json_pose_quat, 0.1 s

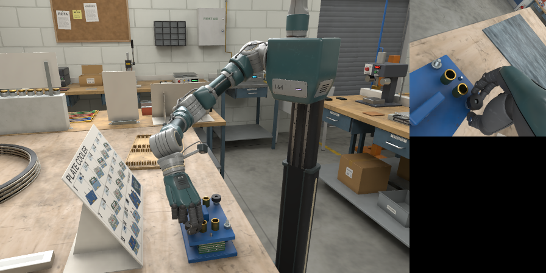R 612 41 82, 1 0 -100, 28 96 0, 29, tips 14 25 124, 24 70 125, 6 68 125, -10 42 56, -22 42 51. Base. Camera 1042 529 545, -67 -67 -32, -71 71 0
{"arm": {"position": [0.612, 0.041, 0.082], "rotation": [0.006, 0.141, 0.990, -0.001], "gripper": 0.029, "thumb": [0.014, 0.025, 0.124], "index": [0.024, 0.070, 0.125], "middle": [0.006, 0.068, 0.125], "ring": [-0.010, 0.042, 0.056], "little": [-0.022, 0.042, 0.051]}, "base": [0.000, 0.000, 0.000]}

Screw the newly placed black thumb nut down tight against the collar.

{"arm": {"position": [0.612, 0.043, 0.083], "rotation": [0.006, -0.028, 1.000, 0.000], "gripper": 0.024, "thumb": [0.015, 0.028, 0.125], "index": [0.024, 0.065, 0.125], "middle": [0.006, 0.069, 0.126], "ring": [-0.010, 0.040, 0.066], "little": [-0.021, 0.039, 0.060]}}
